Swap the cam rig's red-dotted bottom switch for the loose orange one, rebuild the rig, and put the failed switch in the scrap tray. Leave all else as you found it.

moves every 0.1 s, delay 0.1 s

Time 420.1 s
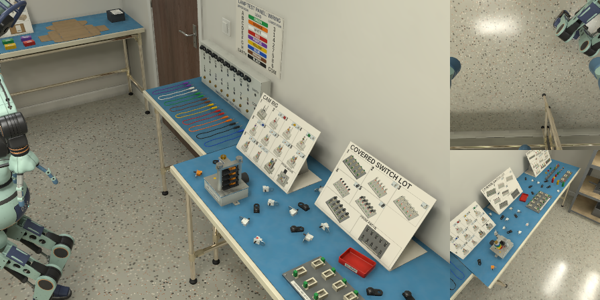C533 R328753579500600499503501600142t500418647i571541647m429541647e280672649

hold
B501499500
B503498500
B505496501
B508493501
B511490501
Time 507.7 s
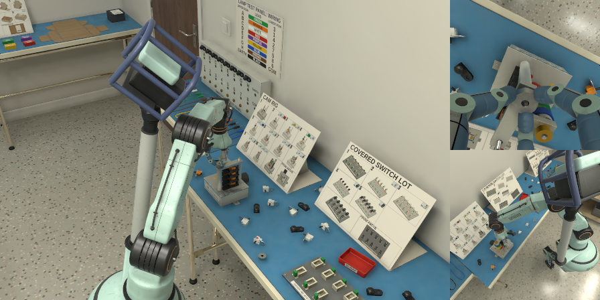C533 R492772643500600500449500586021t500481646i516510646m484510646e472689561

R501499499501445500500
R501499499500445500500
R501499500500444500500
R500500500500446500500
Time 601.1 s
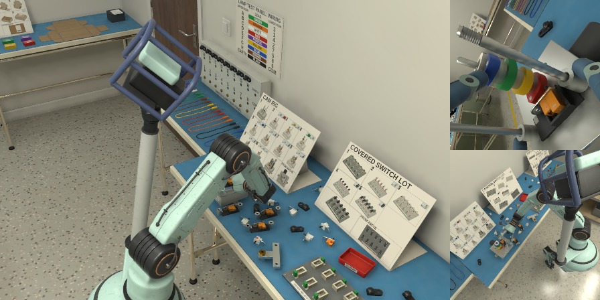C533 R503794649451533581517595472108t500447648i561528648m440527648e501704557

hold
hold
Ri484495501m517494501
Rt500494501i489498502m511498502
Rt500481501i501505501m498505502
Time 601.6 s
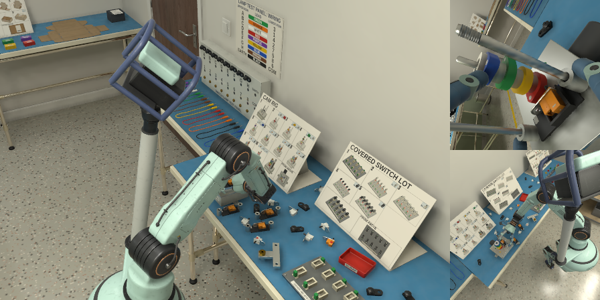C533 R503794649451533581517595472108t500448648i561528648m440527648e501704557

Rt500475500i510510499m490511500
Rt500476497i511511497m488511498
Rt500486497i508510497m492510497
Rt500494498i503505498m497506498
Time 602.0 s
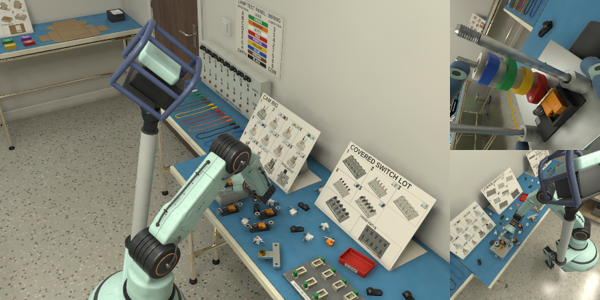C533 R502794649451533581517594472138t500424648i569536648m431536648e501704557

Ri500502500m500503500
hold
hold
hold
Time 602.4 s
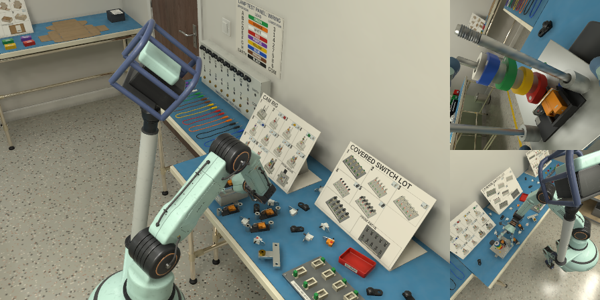C533 R502794649452533581517594472142t500418646i571541647m428541647e501704557

hold
R506489490503500502500
R513479478505501504500
R519482466504504503500
R522490458503507502500
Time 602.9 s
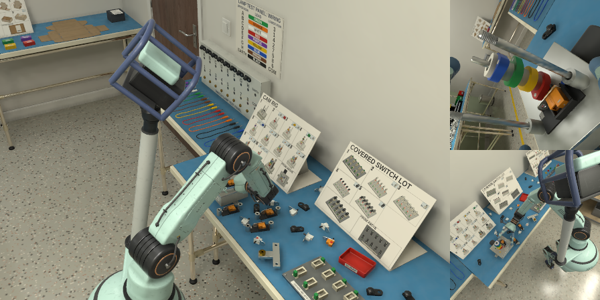C533 R505790645451529583515596475142t500418646i571541647m429541647e502702553

R524497454501508501500
R524502454500508500500
R525507452500508500500
R525511453500509500500
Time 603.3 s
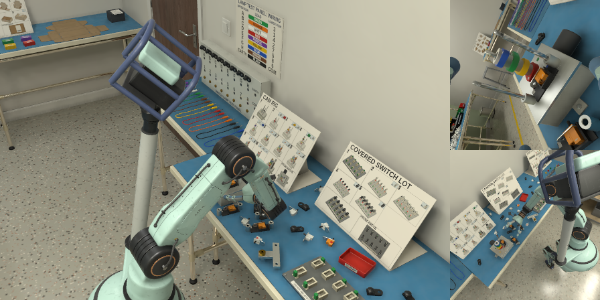C533 R515787625461526588510597476142t500418646i571541647m429541647e504697541

R524515455500509500500
R523519456500509500500
R524522456500509500500
R522521459500508500500
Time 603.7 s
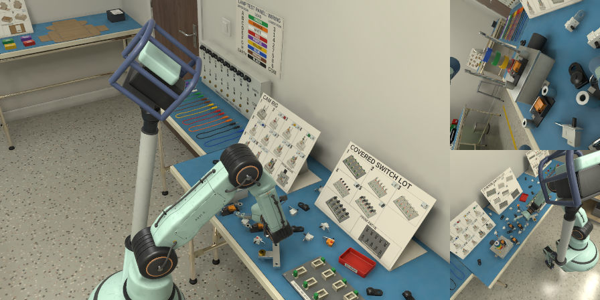C533 R526793605474525593507597475142t500418646i571541647m429541647e510699531

R513514475499505500500
R504505492
hold
hold
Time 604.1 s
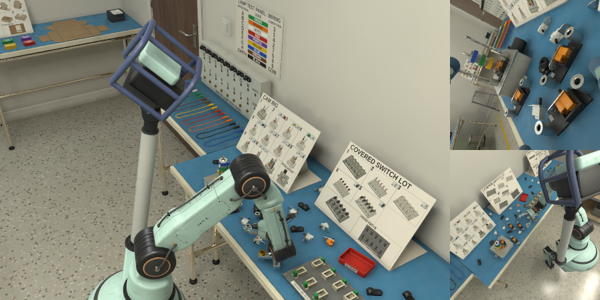C533 R533799594481526595505597475142t500418646i571541647m429541647e514702525

R498508504
R496516508
R496517511
R497513510
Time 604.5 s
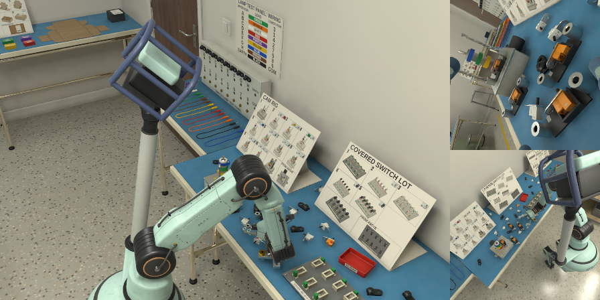C533 R532803595481526595505597474142t500418646i571541647m429541647e516705527

R498508506
hold
hold
hold
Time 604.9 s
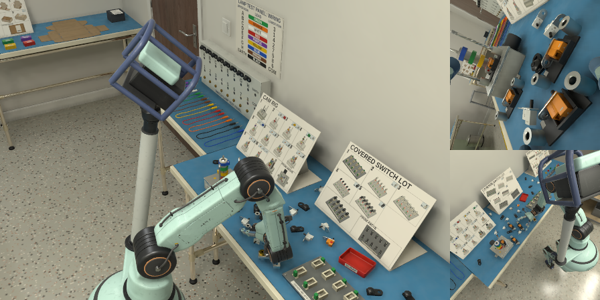C533 R531807598481526595505597474142t500418646i571541647m429541647e518708529

R500500501t500513501i490494500m511494500
R500501502
Rt500512500i491495500m508495499
Rt500506499i498499499m501499499
Rt500505499i502502500m497502500
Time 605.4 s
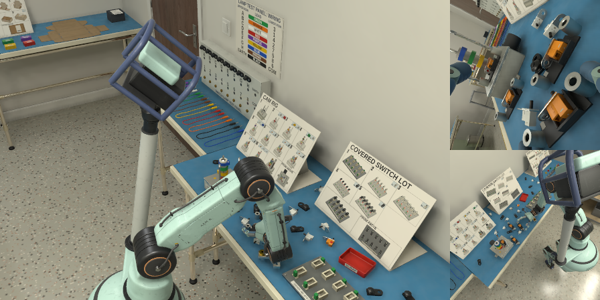C533 R531807599481526595505597474127t500431647i563536647m437536647e518708530

Rt500504500m497502500
Rt500506500
Rt500496501i495497501m505497501
Rt500499501i488493502m512493502
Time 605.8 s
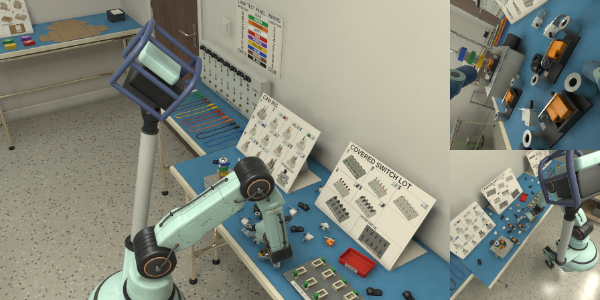C533 R531807599481526595505597474127t500437647i565537647m434538647e518708530

Rt500499500i491495500m509495500
Rt500506499i501501499m499501499
Rt500501500i494498501m506499501
Rt500504501i486494503m514494503
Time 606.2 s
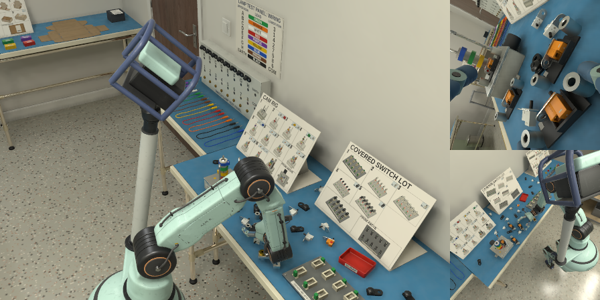C533 R531807599481526595505597474121t500437647i562534646m437534646e518708530

Rt500508501i479489503m521489503
hold
hold
hold
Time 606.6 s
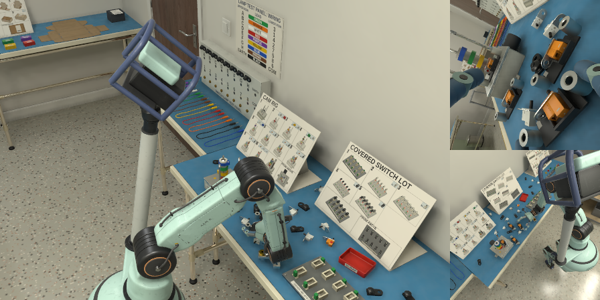C533 R531807599481526595505597474112t500444648i561529647m438530647e518708530

hold
hold
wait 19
R499488500
R498476502
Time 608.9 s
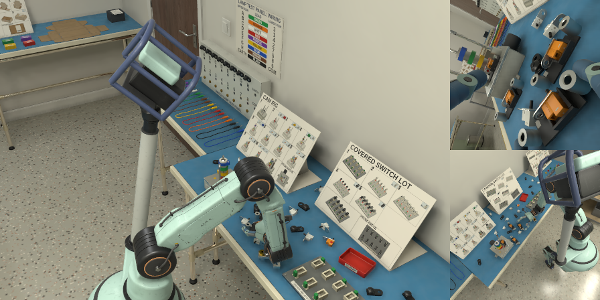C533 R531807599481526595505597474110t500446648i561529648m438529647e518708530

R493468511500498500500
R489466521500495500500
R486465527500494500500
R484465530500494500500
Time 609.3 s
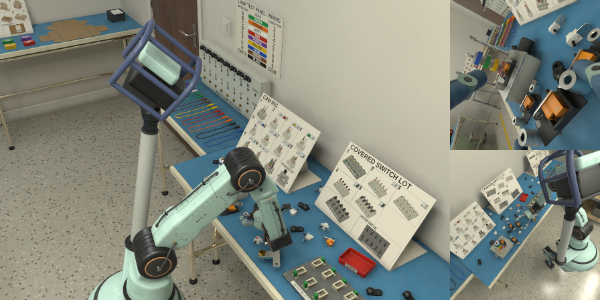C533 R528794604478526594506596474110t500446648i561528648m438529647e510698530

R483465531499494499500
R483465530499494499500
R483465530500494500500
R483465531500494500500
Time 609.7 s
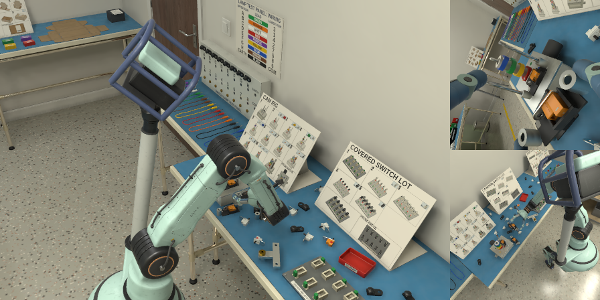C533 R521779617470528591509596473110t500446648i561528648m438529647e499690533

R484467531499494500500
R483467532500494500500
R481471534500494500500
R480478536500493500500
